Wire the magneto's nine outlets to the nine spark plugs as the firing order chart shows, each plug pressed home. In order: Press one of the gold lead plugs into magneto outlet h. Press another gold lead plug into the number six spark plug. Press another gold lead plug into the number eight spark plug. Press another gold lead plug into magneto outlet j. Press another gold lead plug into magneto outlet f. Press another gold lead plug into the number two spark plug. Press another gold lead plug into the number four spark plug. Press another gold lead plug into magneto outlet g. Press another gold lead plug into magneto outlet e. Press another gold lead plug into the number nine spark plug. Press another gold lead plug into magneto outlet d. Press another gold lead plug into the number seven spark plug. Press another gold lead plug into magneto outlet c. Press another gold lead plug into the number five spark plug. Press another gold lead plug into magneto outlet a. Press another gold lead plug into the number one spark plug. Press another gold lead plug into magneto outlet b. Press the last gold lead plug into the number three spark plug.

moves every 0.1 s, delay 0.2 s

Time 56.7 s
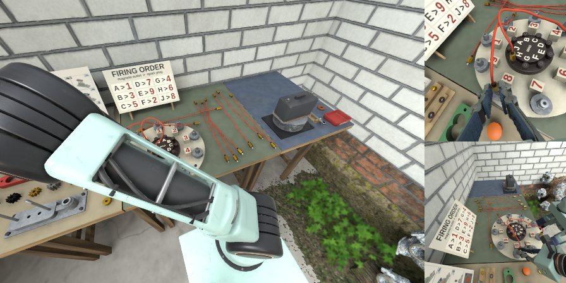C550 R402624347528579555588500453016e455531279

R500506500
R500509500499500500500
R501513500498500500500
R501517499497500501500
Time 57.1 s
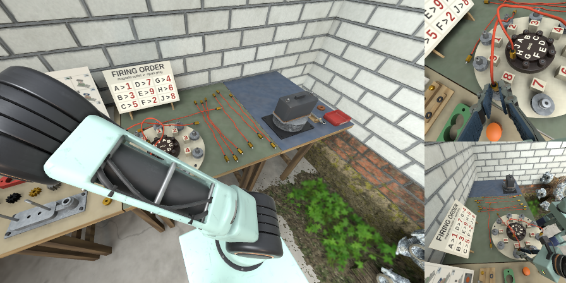C550 R402626347528579555589501453016e454532279

R501521499496500501500
R501523499495500501500
R501520498
hold
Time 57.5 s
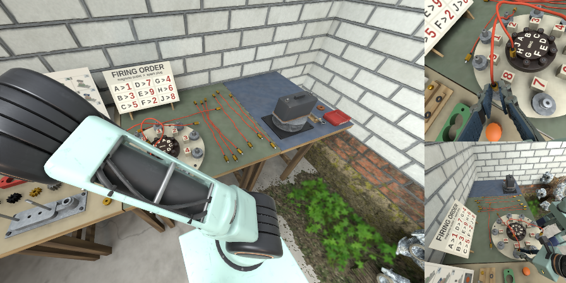C550 R402628348527580554589501454016e453532280

hold
R501509499497500500500
R500500500499500499500
R500498500
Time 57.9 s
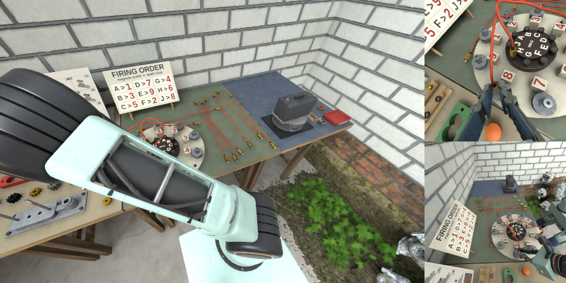C550 R402628348527580554589501454016e454532279

R500497500
hold
hold
R500500500
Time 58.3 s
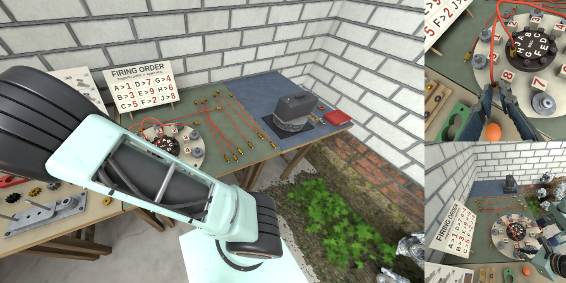C550 R403628347528580553589500454016e455531279

hold
hold
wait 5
R500500500500500500510
R500500500500500500508
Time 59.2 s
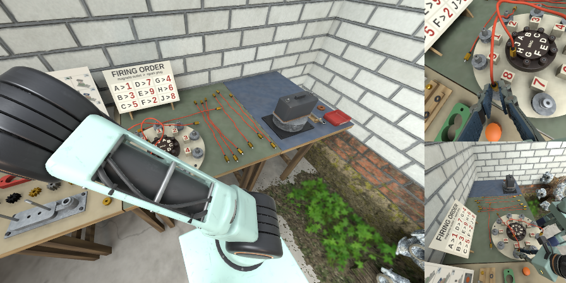C550 R402628348528580553589500454016e454532279

hold
hold
R499498499
R496490495499499500500
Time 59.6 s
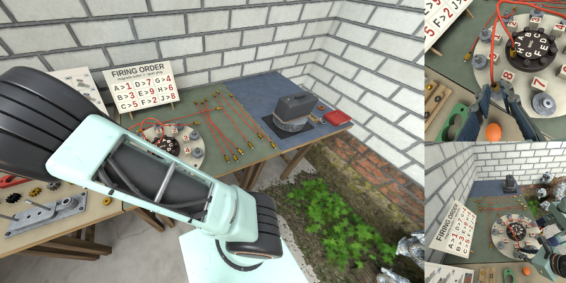C550 R402628348528580553589500454024e454532279

R492481491497497501500
R488473491494494503500
R485469496490490504500
R485469503486484505500
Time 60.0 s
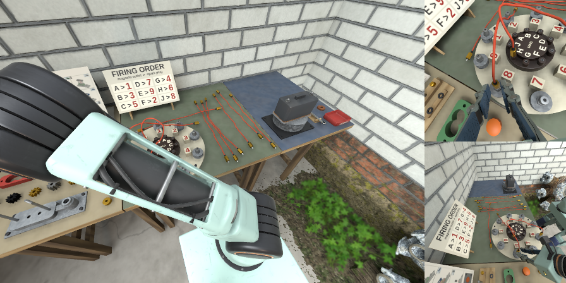C550 R400622345525582552590500457024e458528280

R489473511484480505500
R498476517483478504500
R507482520484477502500
R514485523485475501500
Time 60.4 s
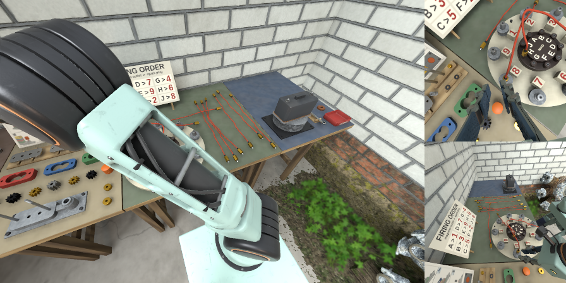C550 R394609347507592537598500481024e468521289

R520489524486475500500
R524491525488475498500
R527493526488475497500
R529496526489475496500
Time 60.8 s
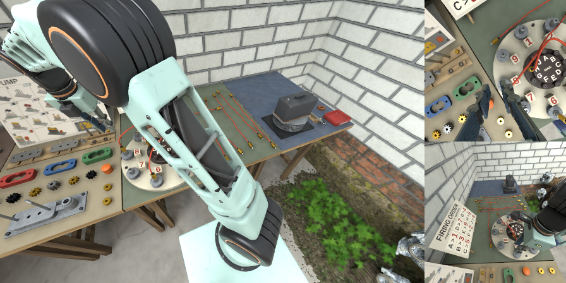C550 R401603357497599517598500518024e477519300

R531498526490475495500
R532502524490475493500
R532505524490475492500
R533509523491476492500
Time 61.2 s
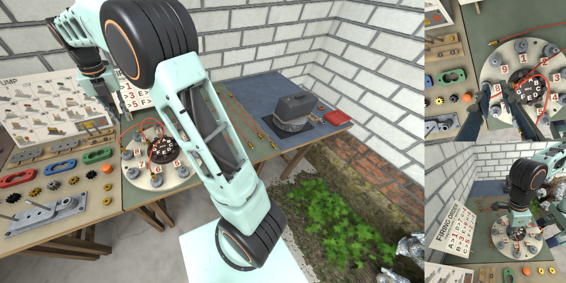C550 R414601369500600500584500553024e480524313

R535511522492476492500
R536514521493476491500
R537517521494476490500
R536519521495477489500
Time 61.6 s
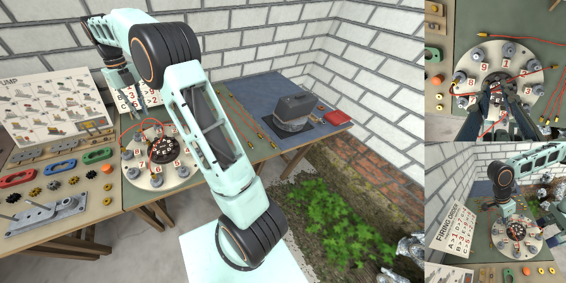C550 R430605379514598489559501581024e480532324

R535520522496478488500
R533522523497478487500
R532523524497478486540
R528523524498480486540
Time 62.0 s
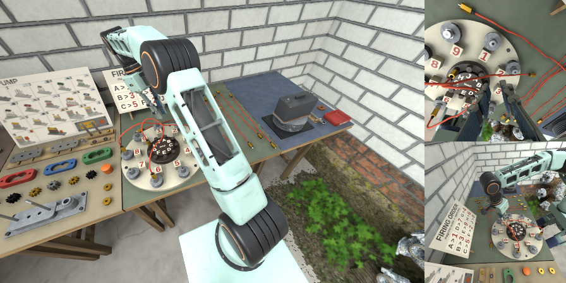C550 R445613388534594489529501596024e478540330

R524522523499482487540
R520521520501485488539
R516521517501488489500
R513520514501490491500
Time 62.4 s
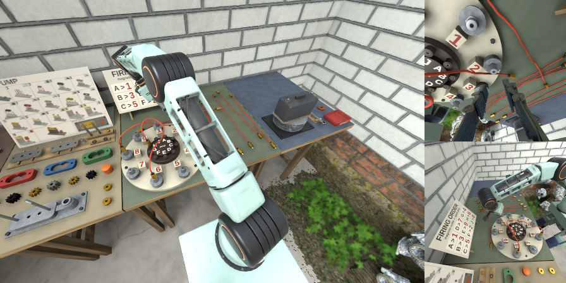C550 R457623399553585499500501600049e474547333

R511519512501492494500
R508515507501495496500
R505512503501498498500
R502506501
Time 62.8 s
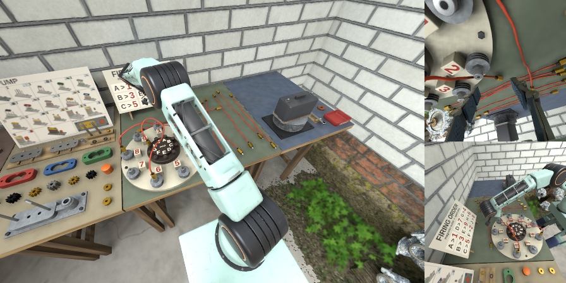C550 R463632404563578508486501599070e472551334

R501502501
hold
R500500500
R501499500500498501462
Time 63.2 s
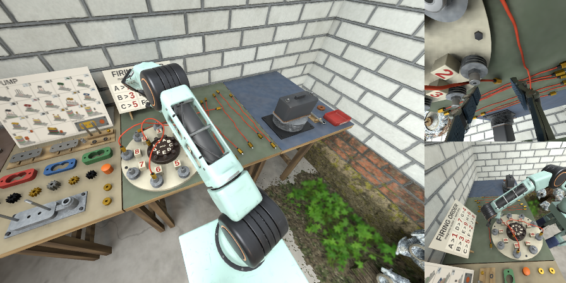C550 R464635405563577509485500599069e472552335

R504499500499493504500
R508499500498488508500
R511500500497483511500
R512501499496481512500
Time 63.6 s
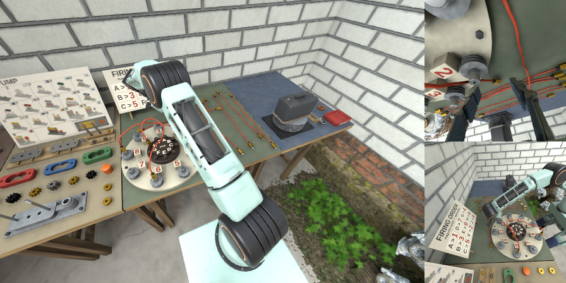C550 R465634405559579513478500598056e477544332

R512502499494480512500
R513504500494481512500
R512509502495485509500
R510513502496490506500
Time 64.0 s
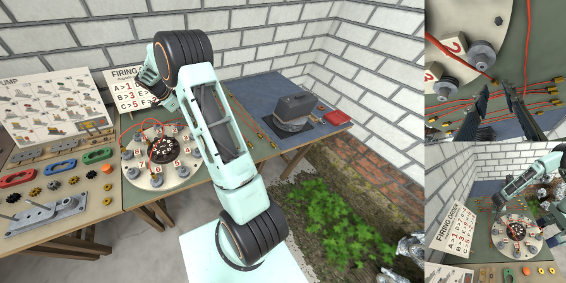C550 R470635405540589522451500587032e491530328

R505512502
R504508502499499501500
R503509503
R504511503
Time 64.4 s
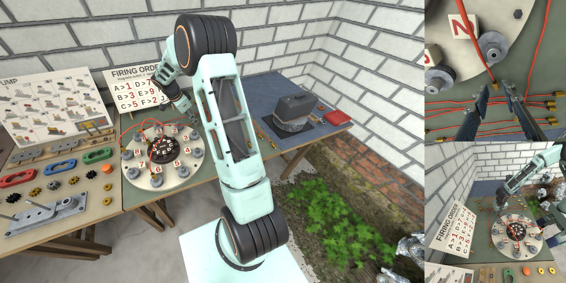C550 R474639406530593522440500580032e496529329

R503511502
R502508501
hold
R500501500500500500468
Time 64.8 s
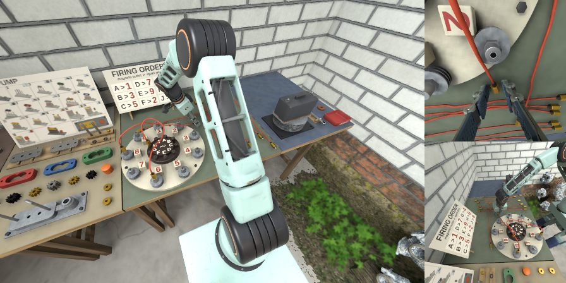C550 R475644407530593522440500580032e496531331

hold
hold
hold
hold
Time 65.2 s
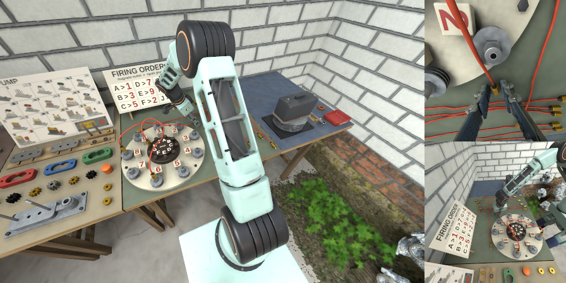C550 R475645407530593522440500580017e496531331

hold
hold
hold
hold
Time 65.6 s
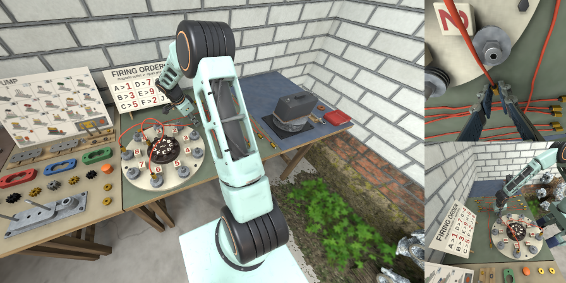C550 R475645407530593522440500580016e496531331

hold
R499490498499500501500
R498479496498501503500
R495474490495504507500
R492475483492507512500
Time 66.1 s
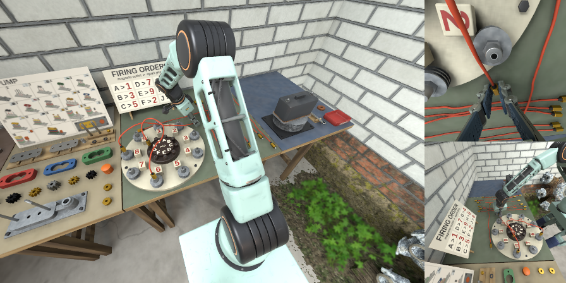C550 R475642406529593521440500580016e498529330

R487477478490509516500
R483479474488510519500
R480481474487511521500
R478483475488512522500
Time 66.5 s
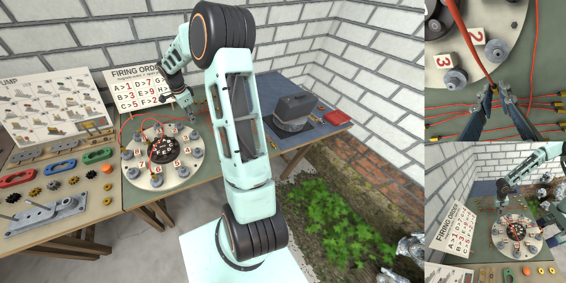C550 R472632400515598510448499585016e504525327

R476484476489512523500
R474486476490512524500
R473489476492512525500
R471492477493511524500
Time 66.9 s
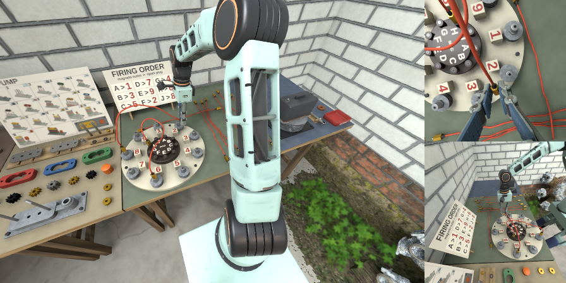C550 R461623387478597492465500594016e518520323

R471496479494511523500
R472500481495510521500
R475503483497509519500
R477505485498508516500
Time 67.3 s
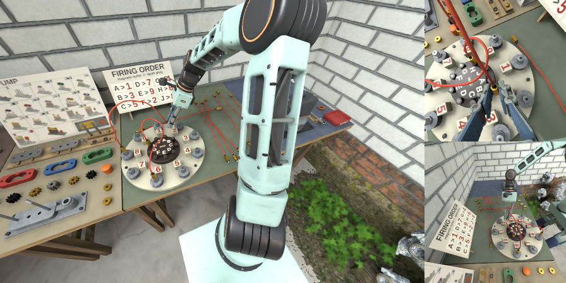C550 R448620378445583490482500598016e528518320

R480507488498507513500
R484508491499505510500
R488509494499503507500
R492509496499502504500
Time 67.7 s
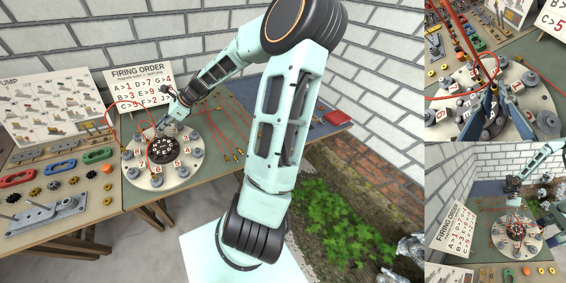C550 R439623372427568495493500600016e536522324

R496506498
hold
hold
R499504500
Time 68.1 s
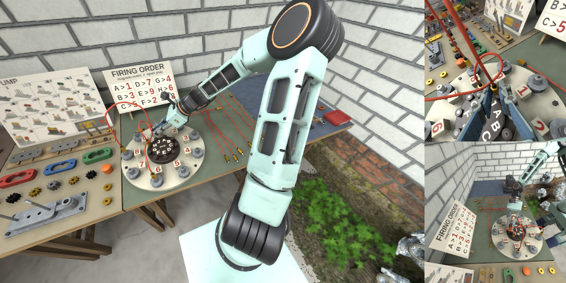C550 R436626371423564496496500600016e538525327

R498508501501500500500
R499508501
R500506500
R500507500
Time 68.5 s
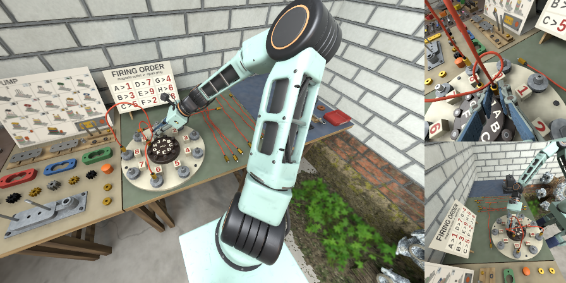C550 R435628371423564497495500600016e539527328

R500509500
R500511500500500499500
R500513500500500498500
R500514500500500497500
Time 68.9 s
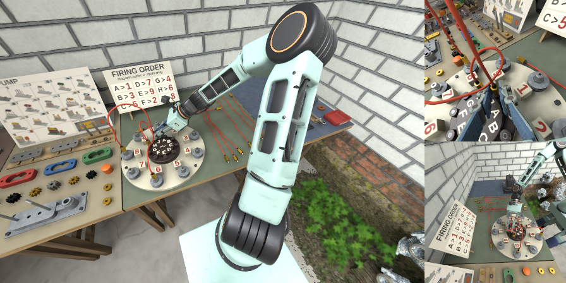C550 R435630371423564497495499600016e539529331

R501513501500500497500
R501514501
hold
hold
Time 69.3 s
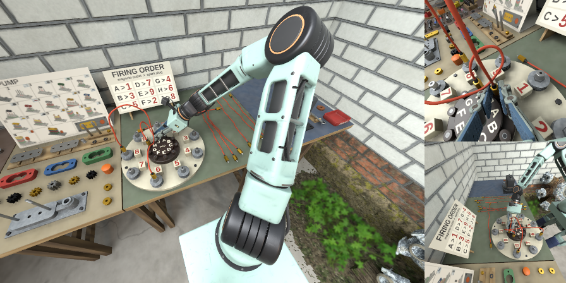C550 R435631372423564497495499600016e539530332

R500506500499500498500
R499500500499500500500
R499498499
hold
hold
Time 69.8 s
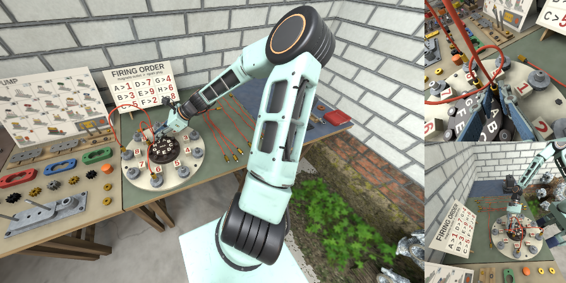C550 R435631371423564497495500600016e540529331

hold
hold
R500500500500500500500
hold
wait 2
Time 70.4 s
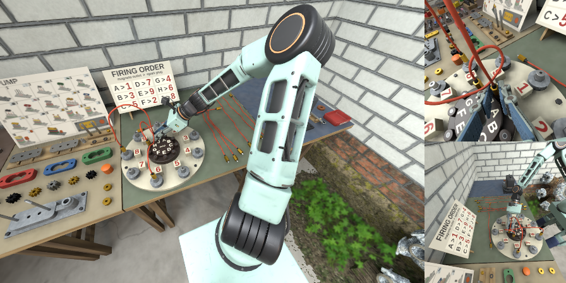C550 R435631371424565497495500600016e539529331

R500500500500500500510
R500500500500500500508
R500500500
hold
R504498500
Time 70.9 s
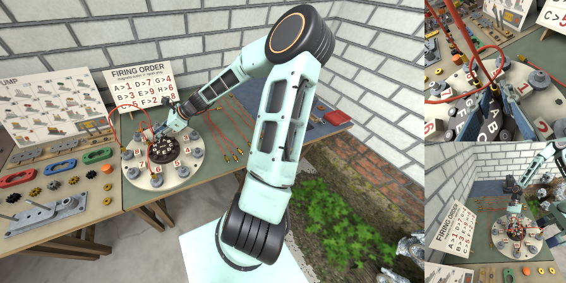C550 R435631371424565497495500600024e539529331

R511491501500501499500
R518486502500503496500
R523483504500506490500
R523485506499511484500
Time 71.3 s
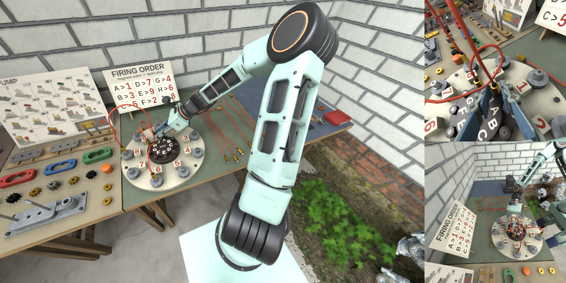C550 R438629371425566498497500600024e539524325

R518488507498515479500
R513492509497518477500
R507494511496522479500
R503495512495525482500
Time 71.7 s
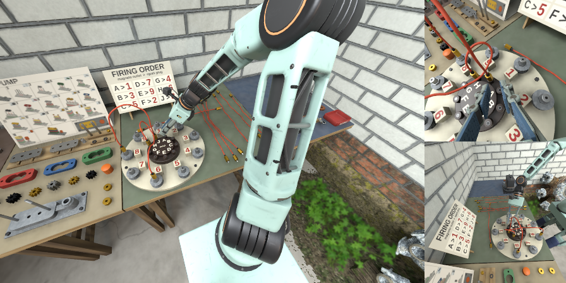C550 R447623374444583508515500599024e522511308

R501497512494527484500
R499498511493528486500
R498499511493528488500
R497500511492528489500
